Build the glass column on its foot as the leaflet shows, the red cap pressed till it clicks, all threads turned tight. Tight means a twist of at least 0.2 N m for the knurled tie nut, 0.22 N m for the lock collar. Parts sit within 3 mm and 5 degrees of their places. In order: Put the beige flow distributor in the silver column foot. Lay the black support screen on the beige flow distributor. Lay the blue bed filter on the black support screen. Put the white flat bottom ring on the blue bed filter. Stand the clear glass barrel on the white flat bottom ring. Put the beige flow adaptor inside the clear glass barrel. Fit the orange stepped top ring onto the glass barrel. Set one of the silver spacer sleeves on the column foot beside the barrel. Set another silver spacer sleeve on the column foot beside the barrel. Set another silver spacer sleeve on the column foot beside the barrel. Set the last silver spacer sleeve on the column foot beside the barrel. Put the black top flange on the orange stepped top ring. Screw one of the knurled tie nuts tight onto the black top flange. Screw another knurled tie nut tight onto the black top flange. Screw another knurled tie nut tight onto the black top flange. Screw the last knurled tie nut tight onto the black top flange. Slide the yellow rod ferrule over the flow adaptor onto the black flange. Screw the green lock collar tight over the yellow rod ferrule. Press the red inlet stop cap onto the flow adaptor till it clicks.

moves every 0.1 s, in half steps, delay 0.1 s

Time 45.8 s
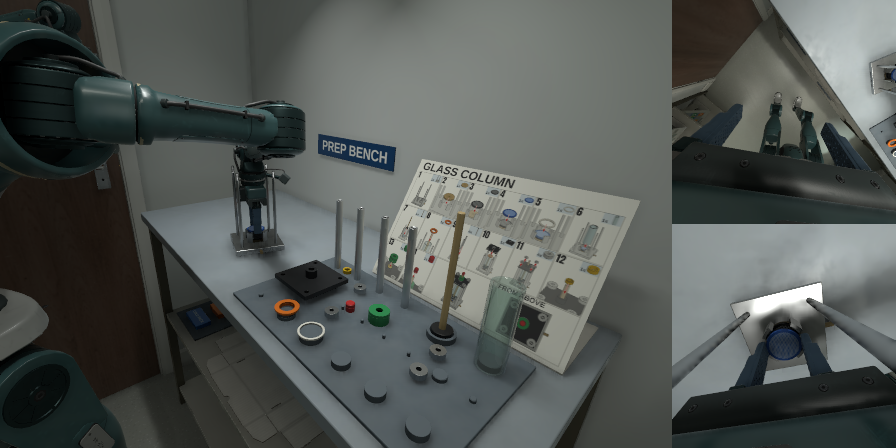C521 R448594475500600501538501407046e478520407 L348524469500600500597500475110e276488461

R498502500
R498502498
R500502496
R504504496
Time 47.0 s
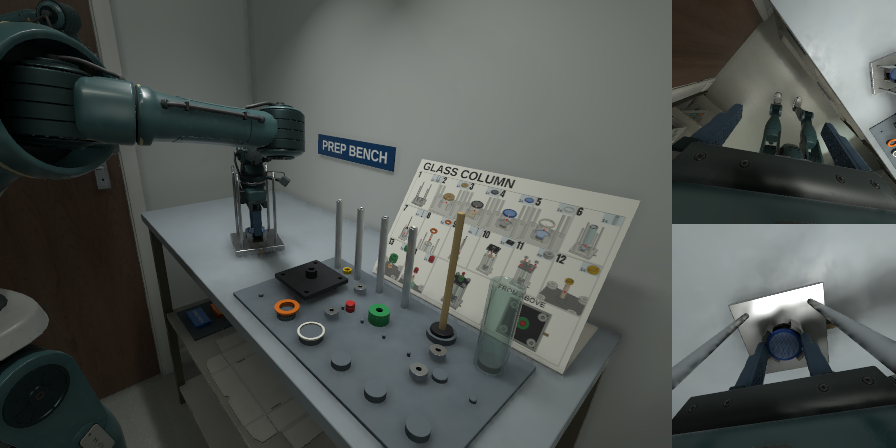C521 R448595475500600501538501407046e477520407 L348524469500600500597500475110e276488461

hold
R500506500
R500510500
R500512500
R500512500
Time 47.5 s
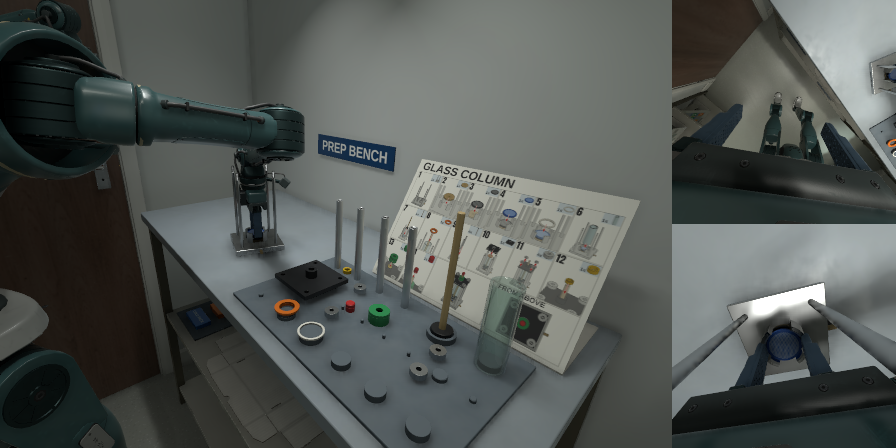C521 R448597475500600501538501407046e477521407 L348524469500600500597500475110e276488461

hold
hold
hold
R500500500500500500513
hold
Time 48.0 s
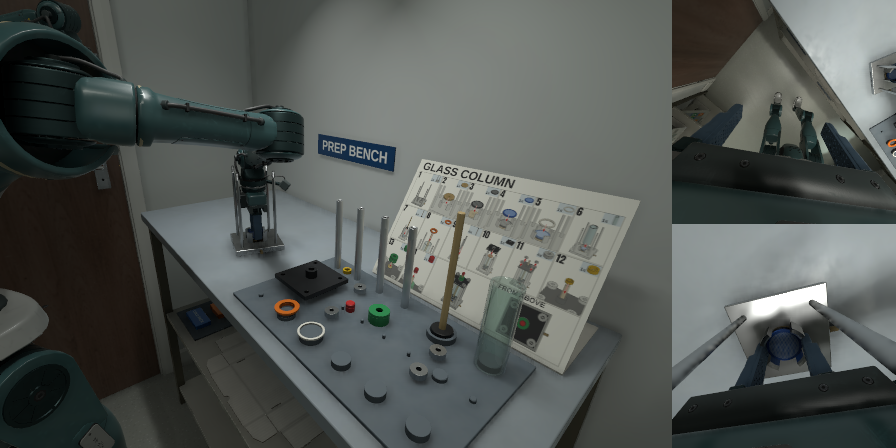C521 R448598475500600501538501407046e477522408 L348524469500600500597500475110e276488461

hold
hold
R500498500
R500488500
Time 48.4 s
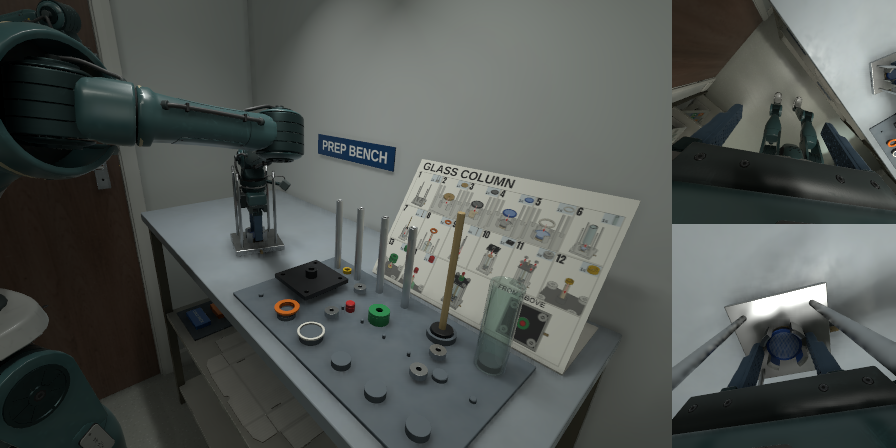C521 R448598475500600501538501407059e477522408 L348524469500600500597500475110e276488461

R500474500
R500450500
R498428498
R498406500
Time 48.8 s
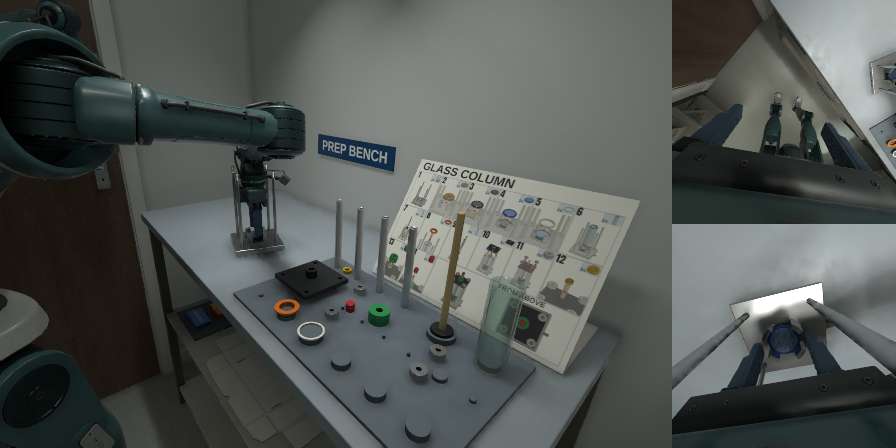C521 R448593475500600501538501407059e478519407 L348524469500600500597500475110e276488461

R502396496
R511404478
R520424453500500500503
R534454427
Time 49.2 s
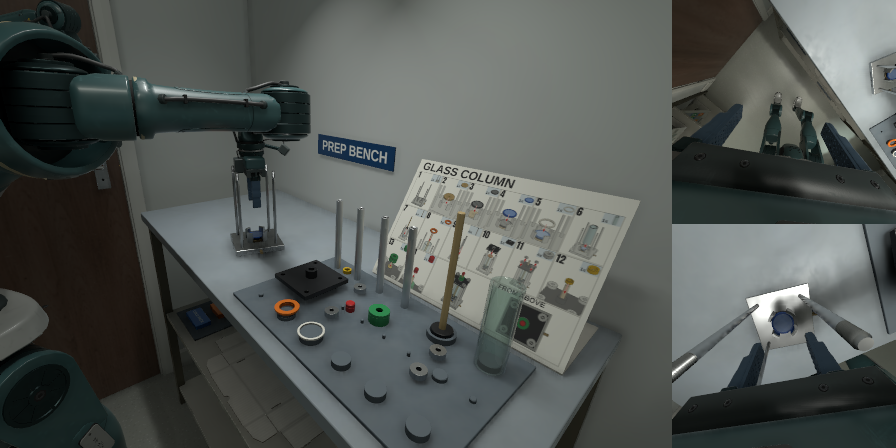C521 R449572473500600501538501407059e481511404 L348524469500600499597500475110e276488461

R541484407
R547504396e541496397
R547512396e533498395
R545522398
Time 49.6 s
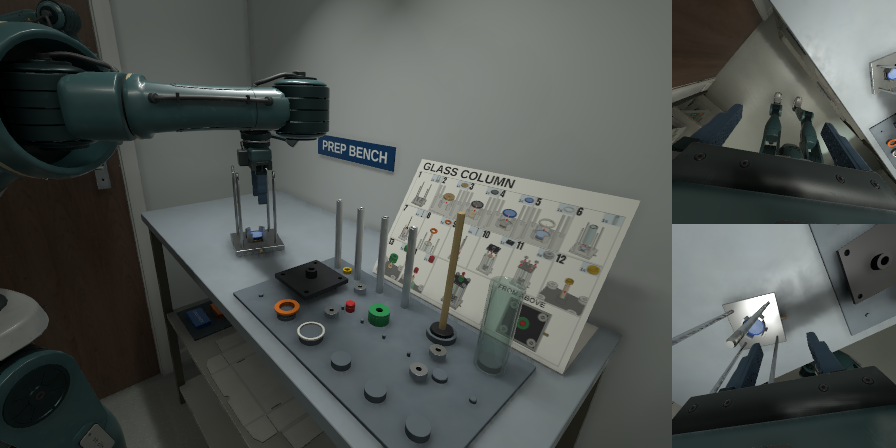C521 R457567455500600502538502407062e489509385 L348524469500600499597500475110e276488461

R543530401
R545534400
R545534400
R543536401
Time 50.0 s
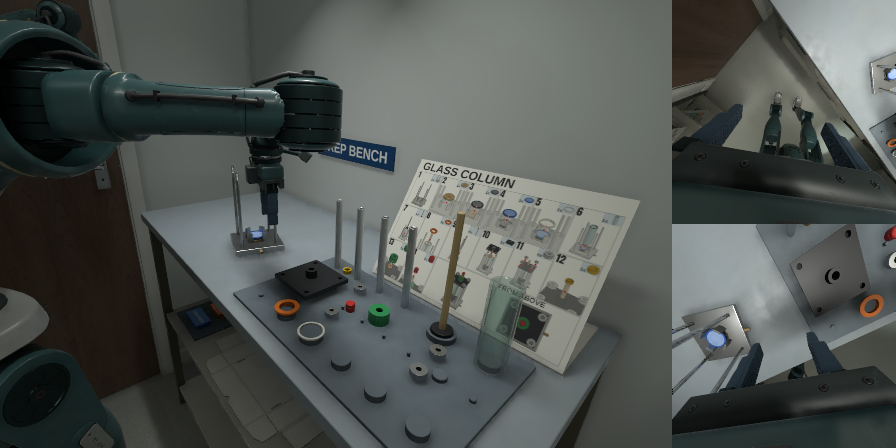C521 R467572434500600502538502407062e493510362 L348524469500600499597500475110e276488461

R545536402
R545534402
R543534403e469494401
R543534401e461496405
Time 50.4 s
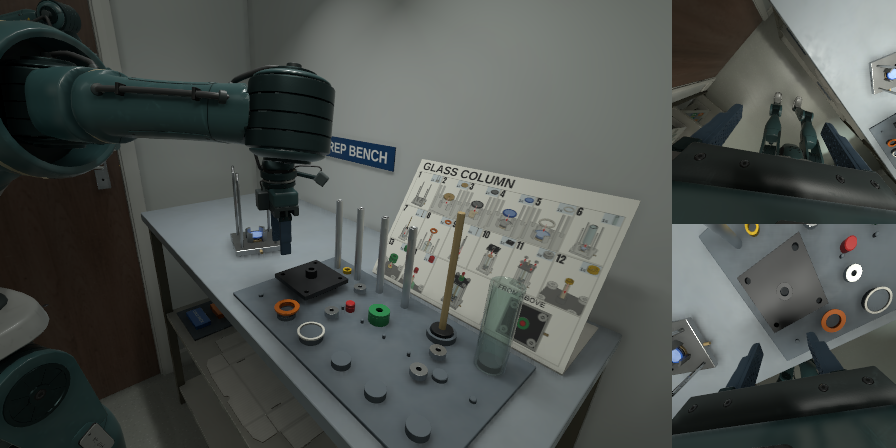C521 R476580413500600502538501407062e489509339 L348524469500600499597500475110e276488461

R545534400e455492409
R545534402e453486419
R543534405e454484431
R539530413e458486445
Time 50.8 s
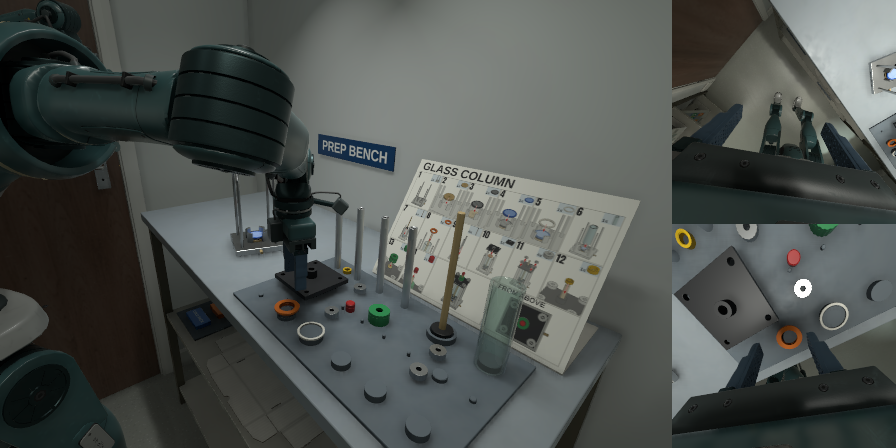C521 R486587392501600502538501407062e480507320 L348524469500600500597500475110e276488461

R532524427e467488461
R524518449e477490473
R515512469e488494486
R508506486e494502494
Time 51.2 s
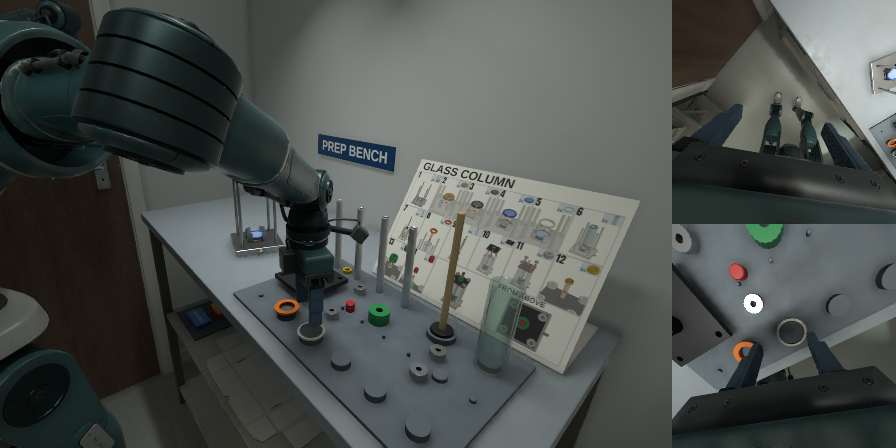C521 R493592376501600501538501407062e472504310 L348524469500600500597500475110e276488461

Re498502498
hold
hold
R500506500
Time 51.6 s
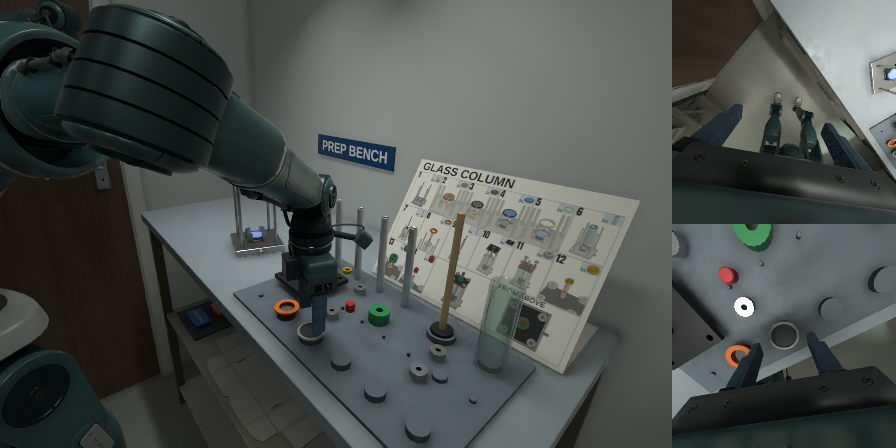C521 R494593374501600501538501407062e471504310 L348524469500600500597500475110e276488461

R500514500
R500524500
R500530500
R500528500
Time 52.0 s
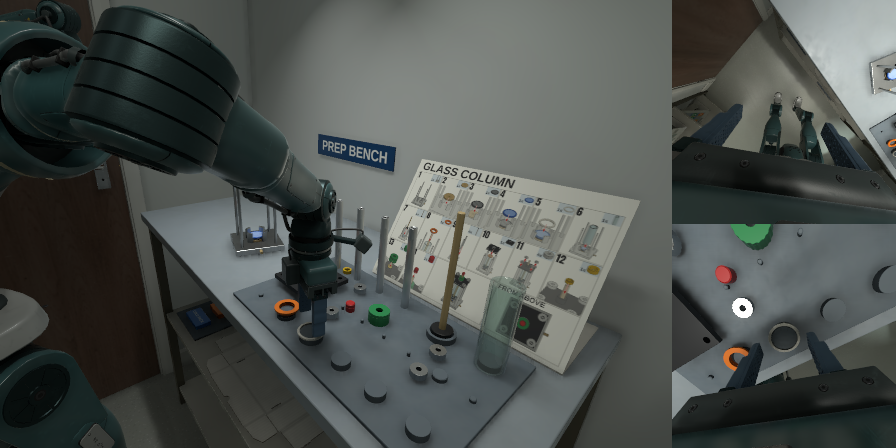C521 R494596374501600501538501407062e472504311 L348524469500600500597500475110e276488461

R498520500
hold
R500502500
hold
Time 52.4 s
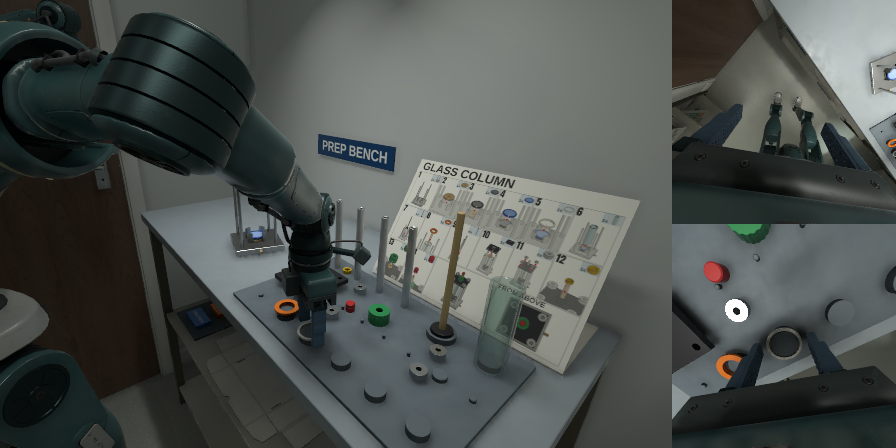C521 R494600374501600501538501407062e474505313 L348524469500600500597500475110e276488461

R500500500500500500460
R500500500500500500460
R500500500500500500460
R500500500500500500460
R500500500500500500490
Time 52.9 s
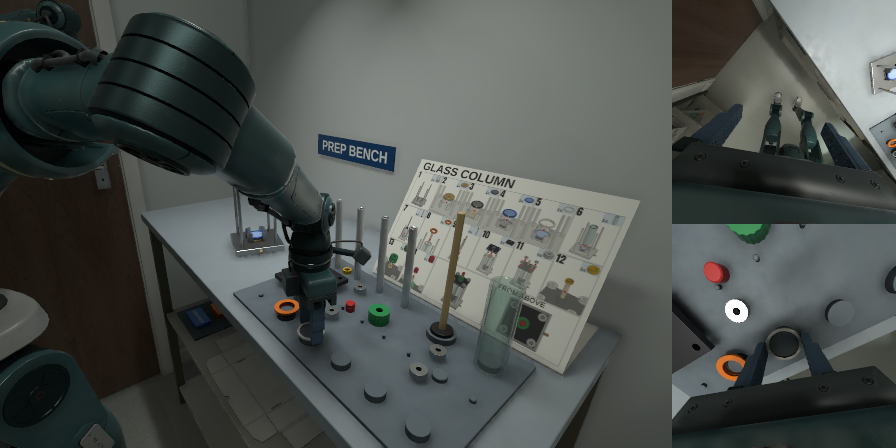C521 R494600374501600501538501407047e474505313 L348524469500600500597500475110e276488461

R500500500500500500490
R500500500500500500490
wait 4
R500490500
R500476500
R496454508e488498486
R491438520e490504490
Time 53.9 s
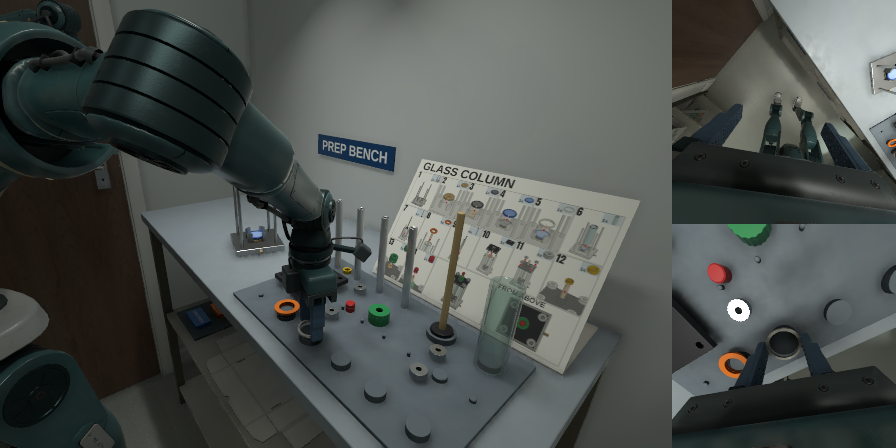C521 R494598374501600501538501407046e473504312 L348524469500600500597500475110e276488461

R478438549
R466446575
R461452591
R459454593
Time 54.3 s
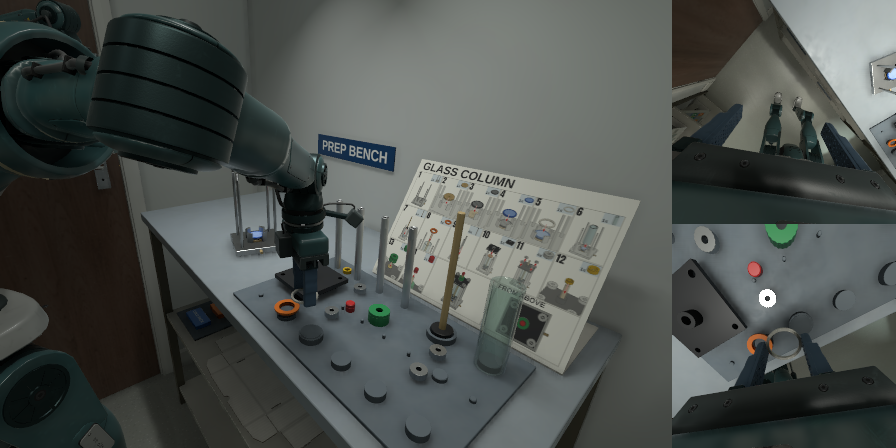C521 R490586384501600501538501407046e475505313 L348524469500600500597500475110e276488461

R459454591
R459454591
R459454593
R459456593
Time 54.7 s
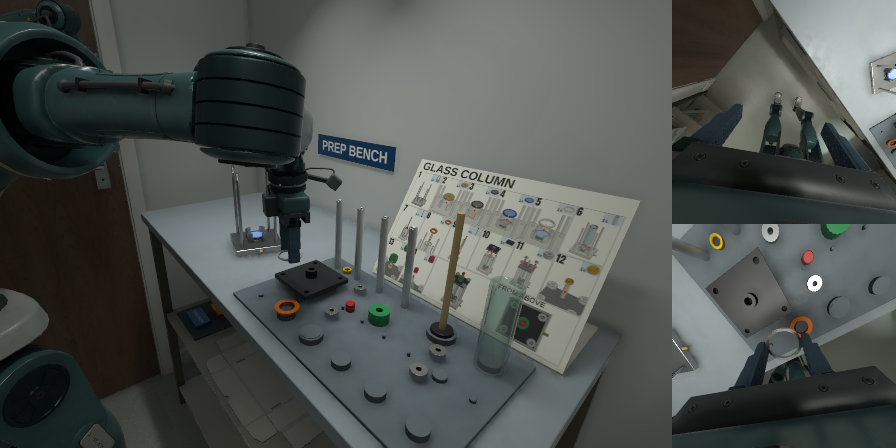C521 R481575403501600501538501407046e485507328 L348524469500600500597500475110e276488461

R459456593
R459454591
R459454591
R459456591e510494608 Le500500500
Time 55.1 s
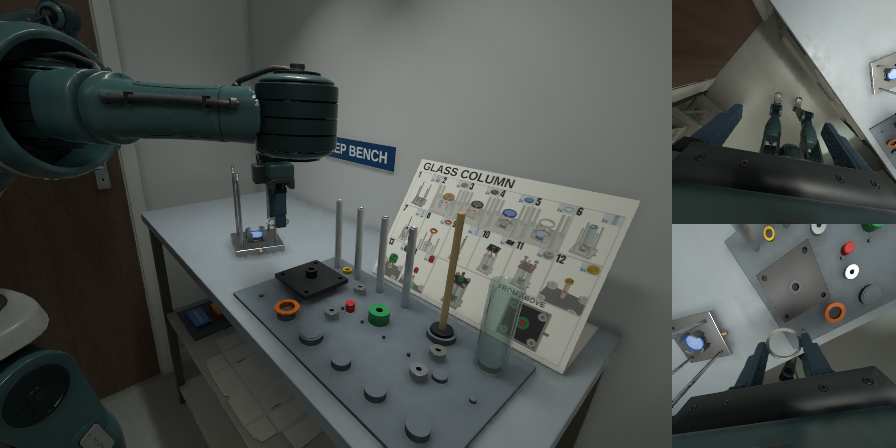C521 R472566423500600501538501407046e491509349 L348524469500600500597500475110e276488461

R459456593e502488606
R459454593e493484604
R459454591
R459456593
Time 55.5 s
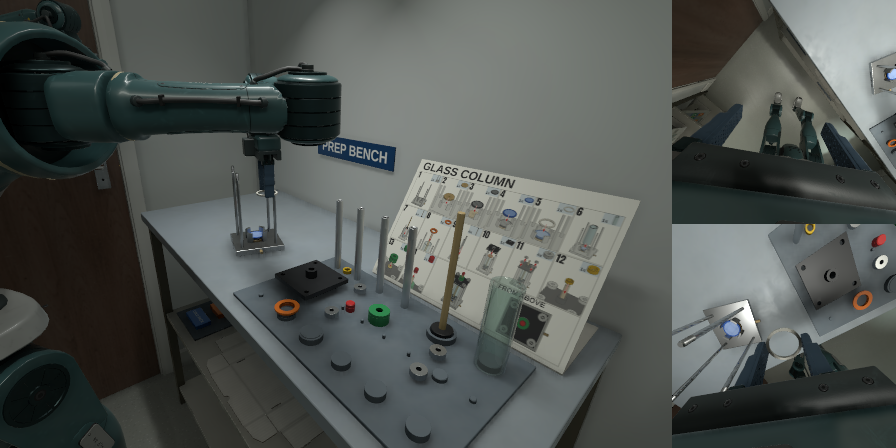C521 R462556443500600501538501407046e492507372 L348524469500600500597500475110e276488461

R459462593
R459470593
R461484585
R466498573
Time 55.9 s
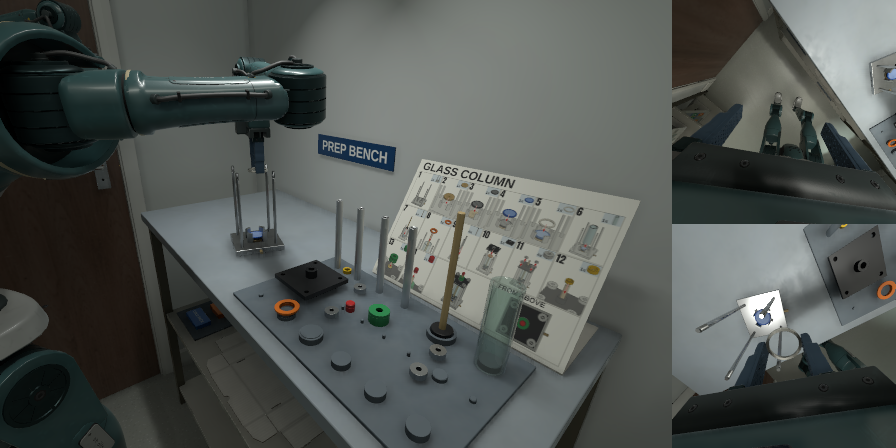C521 R453548462500600501538501407046e486504394 L348524469500600500597500475110e276488461

R478506553
R487506532
R494504514
hold
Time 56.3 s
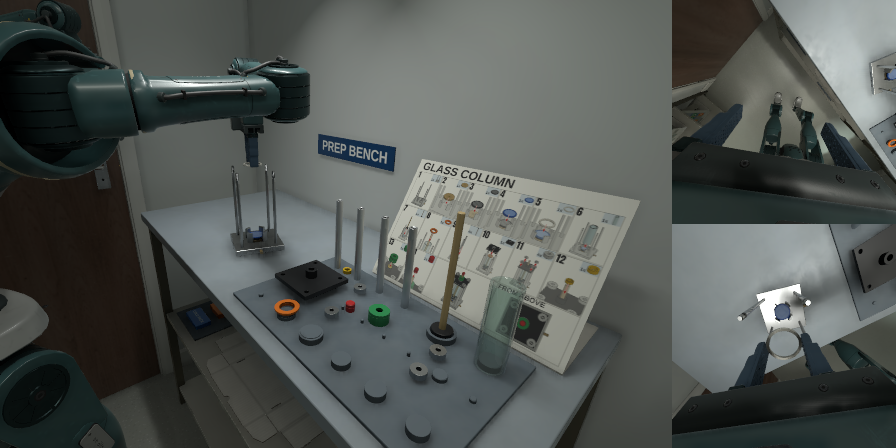C521 R448548474500600501538501407046e480504405 L348524469500600500597500475110e276488461

hold
hold
R500510500
R500522500
R500544498
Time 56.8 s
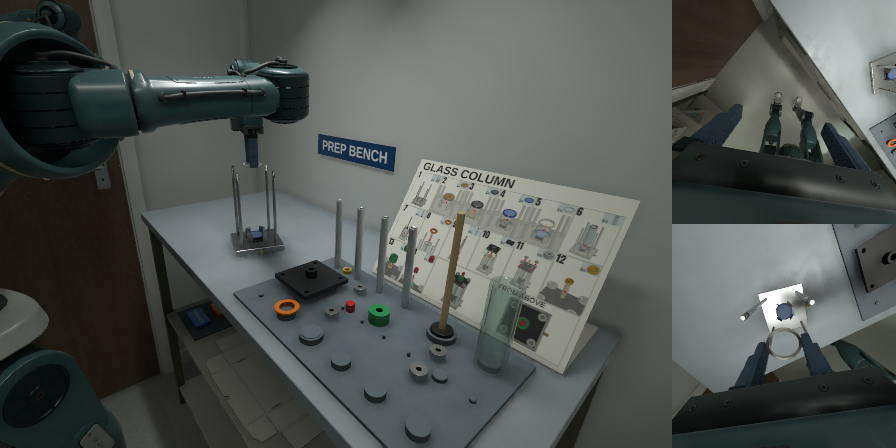C521 R448549475500600501538501407046e479504406 L348524469500600500597500475110e276488461

R500566498
R500588500
R502600500e500534500
R500606500e498534500
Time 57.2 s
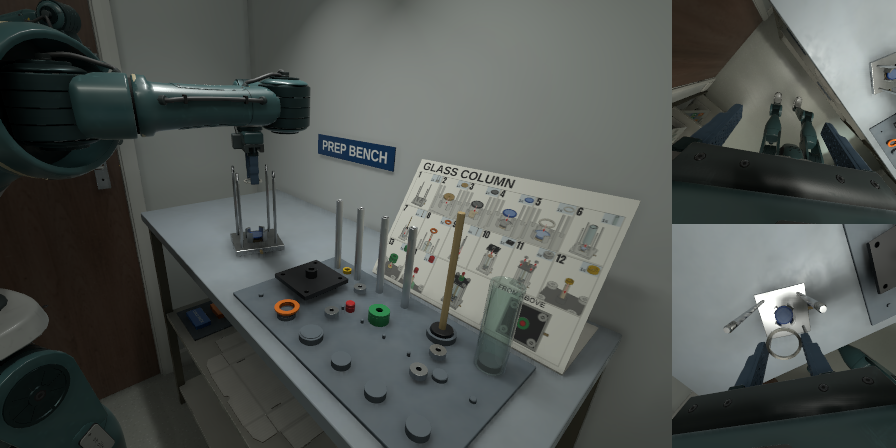C521 R448562474500600501538501407046e480510405 L348524469500600500597500475110e276488461

R500604500
R500594500
R500578500
R500554500
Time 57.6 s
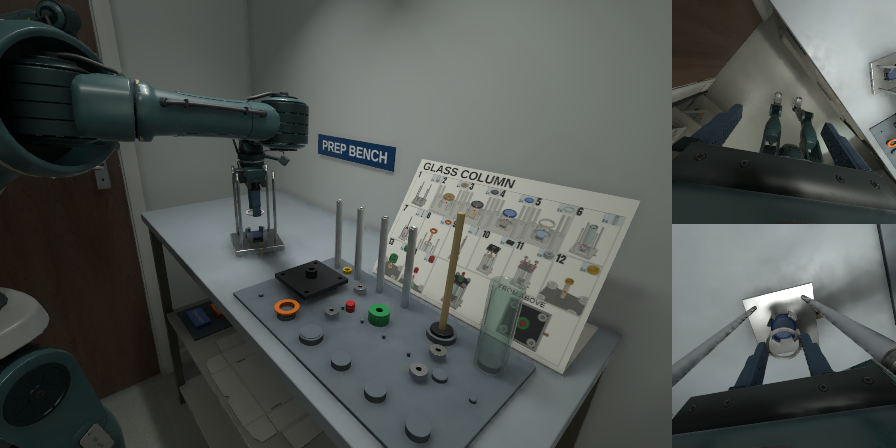C521 R448584475500600501538501407046e479517406 L348524469500600500597500475110e276487461

R500530500
R500514500
hold
hold
